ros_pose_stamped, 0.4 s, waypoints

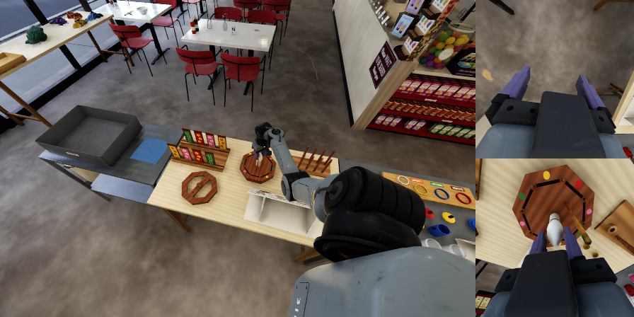R 324 -684 143, -1 -1 -100, -60 -80 1, 37. L 276 168 260, 18 0 -98, 0 -100 0, 94. Base. Head -66 55. Camera 189 -66 992, 24 -52 -82, -91 -41 0
right_pose: {position: {x: 0.3241, y: -0.6843, z: 0.1433}, orientation: {x: 0.949, y: -0.316, z: -0.002, w: 0.004}}
right_gripper: {position: 0.0375}
left_pose: {position: {x: 0.2762, y: 0.1682, z: 0.2598}, orientation: {x: -0.996, y: -0.001, z: -0.092, w: 0.001}}
left_gripper: {position: 0.0940}
base: {forward: 0.0000, left: 0.0000, turn_left: 0.000}
head: {pan: -1.149, tilt: 0.958}

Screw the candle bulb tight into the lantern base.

right_pose: {position: {x: 0.3239, y: -0.6837, z: 0.1436}, orientation: {x: 0.996, y: 0.093, z: -0.002, w: 0.001}}
left_pose: {position: {x: 0.2762, y: 0.1684, z: 0.2597}, orientation: {x: -0.996, y: 0.000, z: -0.090, w: 0.001}}
base: {forward: 0.0004, left: 0.0000, turn_left: 0.000}
head: {pan: -1.143, tilt: 0.959}
